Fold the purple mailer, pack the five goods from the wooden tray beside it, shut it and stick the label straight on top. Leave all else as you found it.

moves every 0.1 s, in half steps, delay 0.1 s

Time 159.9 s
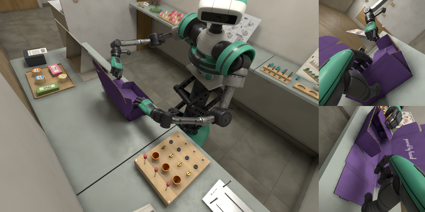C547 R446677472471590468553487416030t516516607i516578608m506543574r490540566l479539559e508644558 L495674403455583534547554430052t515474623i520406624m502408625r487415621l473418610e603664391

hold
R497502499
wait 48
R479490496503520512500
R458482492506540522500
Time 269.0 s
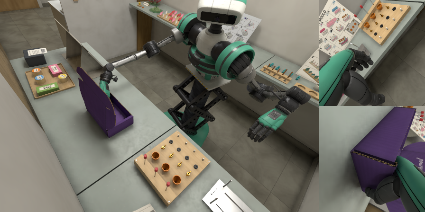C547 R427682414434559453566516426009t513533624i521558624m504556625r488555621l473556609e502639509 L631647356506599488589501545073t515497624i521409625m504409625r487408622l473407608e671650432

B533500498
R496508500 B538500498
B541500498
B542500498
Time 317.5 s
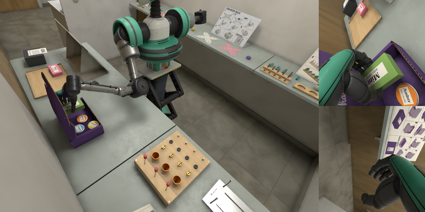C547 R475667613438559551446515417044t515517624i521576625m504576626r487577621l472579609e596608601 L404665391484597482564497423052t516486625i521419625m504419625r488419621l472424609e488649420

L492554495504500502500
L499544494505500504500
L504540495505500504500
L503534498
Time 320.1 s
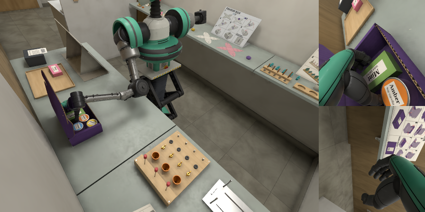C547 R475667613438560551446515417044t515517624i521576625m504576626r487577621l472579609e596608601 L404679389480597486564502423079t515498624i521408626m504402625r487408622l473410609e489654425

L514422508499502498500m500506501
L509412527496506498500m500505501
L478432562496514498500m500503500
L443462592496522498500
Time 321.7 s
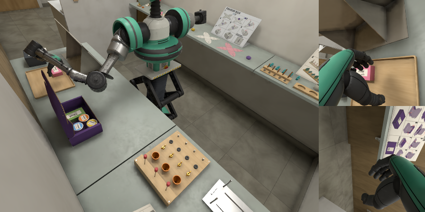C547 R475667613438559551446515417044t515517624i521576625m504576626r487577621l472579609e596608601 L357661461474596503466494406075t515498624i521408626m504409625r487408622l473410609e436640415

L430512594501554502500e389404540
L442518583501546502500e406394546
L452522568501538502500e419372552
L457522553502532503500e427350569
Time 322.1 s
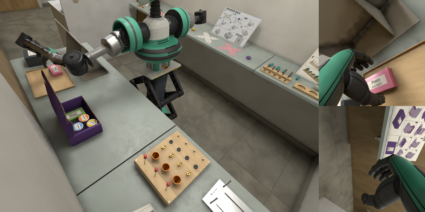C547 R475667614438559551446515417044t515517624i521576625m504576626r487577621l472579609e596608601 L344664481478597511433493426075t515498624i521408626m504409625r487408622l473410609e412620423

L462522541502524503500e439376585
L472514528502514503500
L488508514
hold
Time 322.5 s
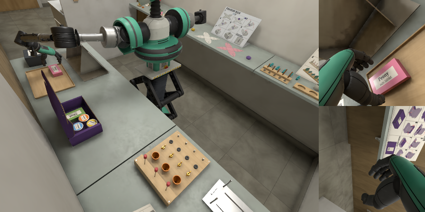C547 R475667614438560551446515417044t515517624i521576625m504576626r487577621l472579609e596608601 L338668489479597515423493436075t515498624i521408626m504409625r487408622l473410609e400596438

hold
hold
hold
L500516500502500499500
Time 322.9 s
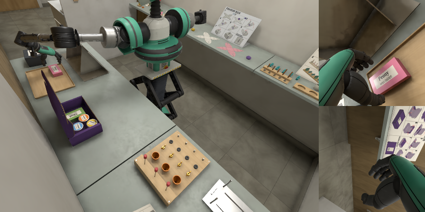C547 R475667613438559551446515417044t515517624i521576625m504576626r487577621l472579609e596608601 L337668489478596515423493436075t515498624i521408626m504409625r487408622l473410609e400596439

L500534500502500496500
L499542498502500496500
L497542499502500496500
L500540500
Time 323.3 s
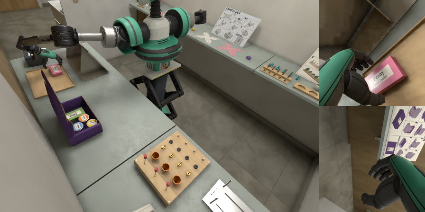C547 R475667613438560551446515417044t515517624i521576625m504576626r487577621l472579609e596608601 L337676489481597517423496436075t515498624i521408626m504409625r487408622l473410609e398598443

L500536500
L500522500
hold
hold
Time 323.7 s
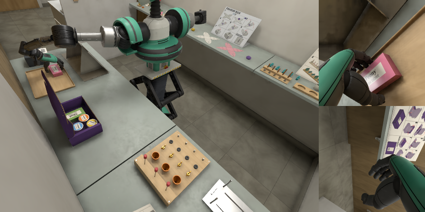C547 R475667613438560551446515417044t515517624i521576625m504576626r487577621l472579609e596608601 L337681489481597517423496436075t515498624i521408626m504409625r487408622l473410609e396599445

hold
Lt500497500i500501500m500503500r500503500l500502500
Lt500492500i500507500m500508500r500508500l500508500
Lt500488500i500510500m500512500r500512500l500510500
Lt500488500i500510500m500512500r500512500l499508499
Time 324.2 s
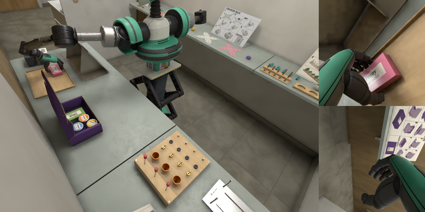C547 R475667613438560551446515417044t515517624i521576625m504576626r487577621l472579609e596608601 L337681489481597517423496436065t515493624i521412626m504414625r487413622l473417610e396599445

Lt500489500i500511500m500501500r500511500l499502499
Lt500501500i500503500m500500499r500500499
Lt501486498i499505499m500504499r500502499
Lt502470494i499512498m500509498r500503499
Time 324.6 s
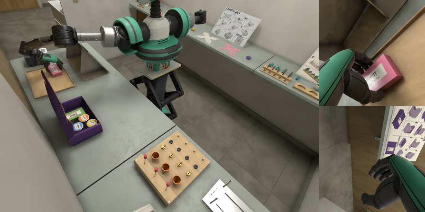C547 R475667613438559551446515417044t515517624i521576625m504576626r487577621l472579609e596608601 L337681489481597517423496436056t515490625i521419626m504419625r487420622l472421609e396599445

Lt503460490i499518497m500511498r501504500l500501500
Lt502463490i500519497r501505500
Lt502461489i500522496m501514497l500504500
hold
hold
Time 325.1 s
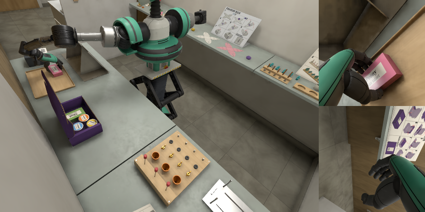C547 R475667613438559551446515417044t515517624i521576625m504576626r487577621l472579609e596608601 L337681489481597517423496436052t516486624i521419626m504420625r488420622l472424609e397599445

Lt501461489
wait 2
L501486497
L501468497
L504446491502496499500
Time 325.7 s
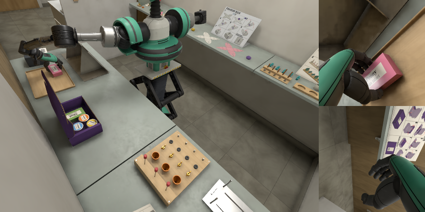C547 R475667613438560551446515417044t515517624i521576625m504576626r487577621l472579609e596608601 L337679489481597517423496436052t516486624i521419626m504420625r488420622l472425609e397599445

L508432482500490500500
L520440467500482500500
L529456462500474500500e562604408
L534466459502470499500e563628430
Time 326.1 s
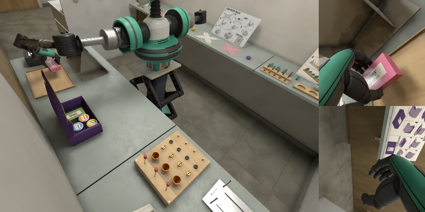C547 R475667614438559551446515417044t515517624i521576625m504576626r487577621l472579609e596608601 L340667484479596516429496429052t516486624i521419626m504420625r488420622l472425609e403601433

L537464441499462498500
L551464426499452498500e592602448
L563472410497442499500e608584448
L569482401498440501500e617570454
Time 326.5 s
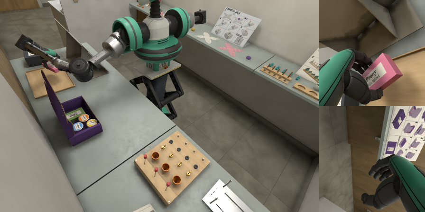C547 R475667614438560551446515417044t515517624i521576625m504576626r487577621l472579609e596608601 L351660469475596508459497409052t516486624i521419626m504420625r488420622l472425609e425631417

L573490399497440499500t500461489e619560465
L572494402499442498500e620550476
L571496405499442498500e616538485
L571498405499442498500e614530493
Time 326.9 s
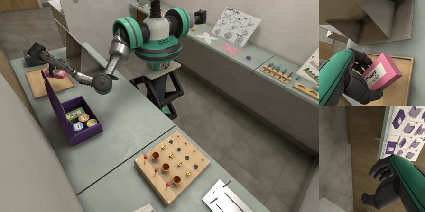C547 R475667613438559551446515417044t515517624i521576625m504576626r487577621l472579609e596608601 L364658450473596498495497400052t515486624i521419625m504420625r488420622l472425609e444640412

L573498404499442498500e610524502
L573496404499444498500e606518510
L570496406499448498500e596510513
L566500408499458498500
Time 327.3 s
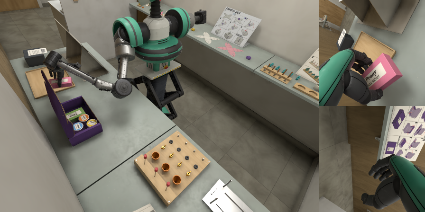C547 R475667613438559551446515417044t515517624i521576625m504576626r487577621l472579609e596608601 L379658430477596488536497407052t515486624i521419625m504420625r488420622l472425609e467646413

L560502413499468498500
L556502421499478498500
L552502423499486498500e535508516
L550504424498488501500
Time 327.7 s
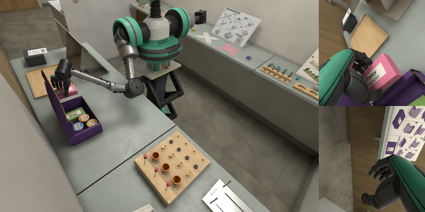C547 R475667613438559551446515417044t515517624i521576625m504576626r487577621l472579609e596608601 L392659412480597483555497417052t515486624i521419625m504420625r488420622l472425609e482647416

L551506426500488500500
L551504426499488498500
L540502442499492498500
L520500472
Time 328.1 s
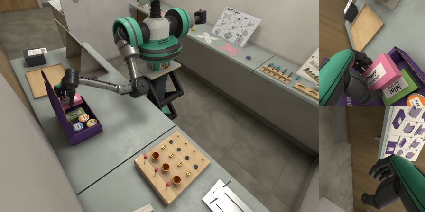C547 R475667613438559551446515417044t515517624i521576625m504576626r487577621l472579609e596608601 L402660396482597482562497422052t515486624i521419625m504420625r488420622l472425609e488648419

hold
L498500501
hold
hold
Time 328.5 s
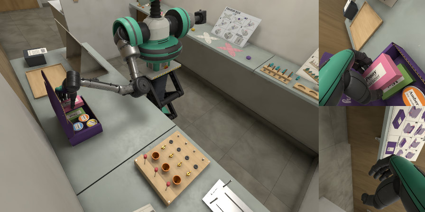C547 R475667613438560551446515417044t515517624i521576625m504576626r487577621l472579609e596608601 L404660394482597481562497422052t515486624i521419625m504420625r488420622l472425609e490647419

L499522494500498500500
L499546487
L499556487
L498550492
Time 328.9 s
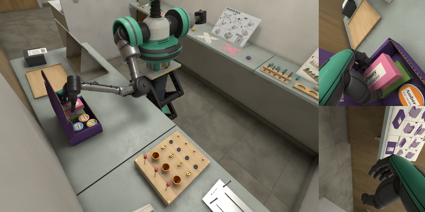C547 R475667613438559551446515417044t515517624i521576625m504576626r487577621l472579609e596608601 L403666392482597481563497423052t515486624i521419625m504420625r488420622l472425609e490648420

L498534497
L500520500
L500512500
L500512500
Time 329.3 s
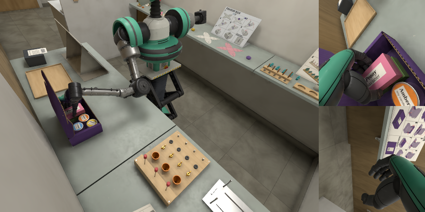C547 R475667613438559551446515417044t515517624i521576625m504576626r487577621l472579609e596608601 L403673392482597481563497423052t515486624i521419625m504420625r488420622l472425609e490651422

hold
hold
hold
L503500501t501470493i500516498m500511498r500504499
Lt500490499i500506500m500504500r500502500
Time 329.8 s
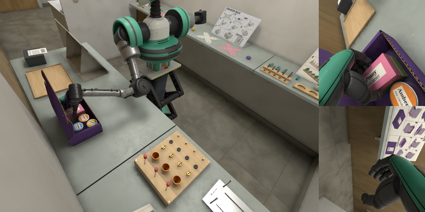C547 R475667613438559551446515417044t515517624i521576625m504576626r487577621l472579609e596608601 L403675392482597481563497423052t515486624i521419625m504420625r488420622l472425609e490651423

L500500500t500501500i500499500m500499500r500499500l500499500
Lt500501500i500499500m500499500r500499500l500498500
Lt500501500i500498500m500498500r500498500l500497500
Lt500501500i500498500m500498500r500497500l500497500
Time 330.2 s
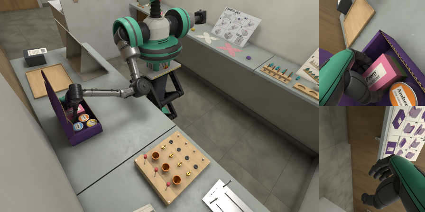C547 R475667613438559551446515417044t515517624i521576625m504576626r487577621l472579609e596608601 L403675392482597481563497423056t515489625i521417626m504418625r488419622l472423609e490651423

Lt500506500i500495500m500495500r500494500l500493500
Lt500509500i500492500m500492500r500492500l500487500
Lt500506500i500495500m500495500r500496500
Lt500501500i499500500m500499500
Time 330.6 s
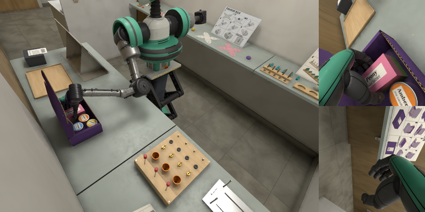C547 R475667613438559551446515417044t515517624i521576625m504576626r487577621l472579609e596608601 L403675392482597481563497423070t515496625i522411626m504411625r487411622l472411609e490651423

Ll501500500
Li500501500
Lt500499500
hold
L500496500
L503478501
L506454506
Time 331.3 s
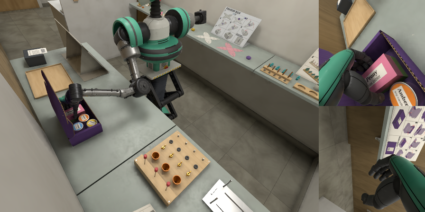C547 R475667613438559551446515417044t515517624i521576625m504576626r487577621l472579609e596608601 L403673392482597481563497423069t515495625i521412626m504412625r487411622l473409609e490651422

L515432521502500499500
L518422543502500496500
L503434572504498495500
L480452596509496495500
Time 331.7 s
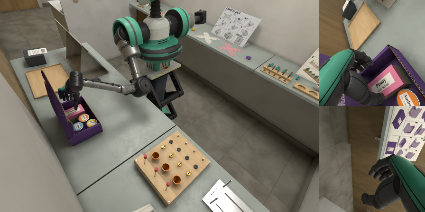C547 R475667613438559551446515417044t515517624i521576625m504576626r487577621l472579609e596608601 L406660398484597482563496423069t515495625i521412626m504412625r487411622l473409609e492648421

L463464607510496494500
L458468610509496495500
L457470611509496495500
L460472602510496497500
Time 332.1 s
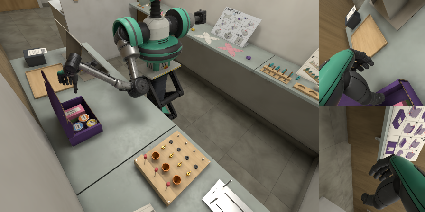C547 R475667613438560551446515417044t515517624i521576625m504576626r487577621l472579609e596608601 L398652424489599488566498425069t515495625i521412626m504412625r487411622l473409609e486648418

L476482565
L492492526504498500500
L499498503
hold
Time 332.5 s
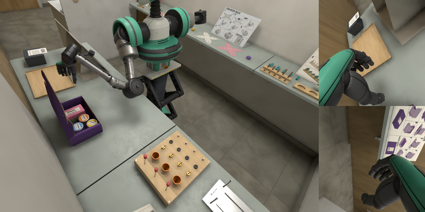C547 R475667614438560551446515417044t515517624i521576625m504576626r487577621l472579609e596608601 L395649432490599491567500426069t515495625i521412626m504412625r487411622l473409609e482648416

hold
hold
B499497502
B495490507
B490480514
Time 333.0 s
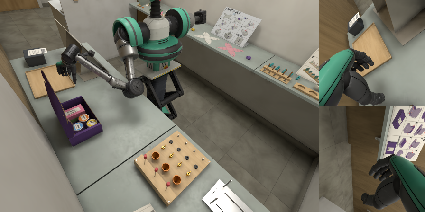C547 R475667613438560551446515417044t515517624i521576625m504576626r487577621l472579609e596608601 L395650432490599491567500426069t515495625i521412626m504412625r487411622l473409609e483648417

B486471520
B485465523
B485465523
B486469521
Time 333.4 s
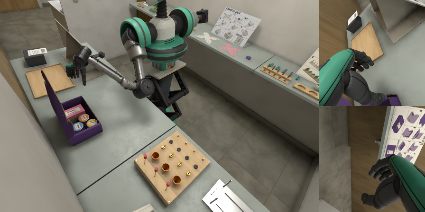C547 R481667615435559548450515415044t515517624i521576625m504576626r487577621l472579609e602608609 L411649430490599491571500429069t515495625i521412626m504412625r487411622l473409609e499648419

B489477516
B494488509
B498497505
B498500508
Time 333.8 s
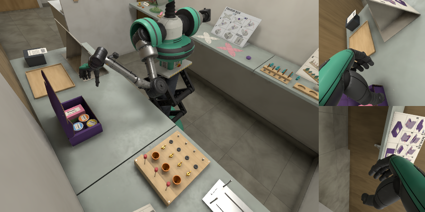C547 R487667617433559545454515412044t515517624i521576625m504576626r487577621l472579609e607608616 L425649429490599490574501433069t515495625i521412626m504412625r487411622l473409609e513648421

B495501515
B493502522
B491503529
B488503537
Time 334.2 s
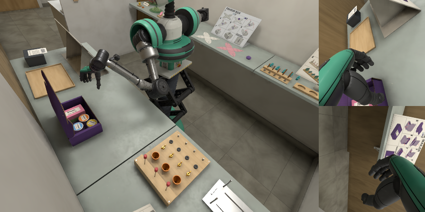C547 R483667613432560542458515410044t515517624i521576625m504576626r487577621l472579609e604608618 L428649423491599490577500436069t515495625i521412626m504412625r487411622l473409609e517648419

B486503544
B484504551
B483505557
B481505562
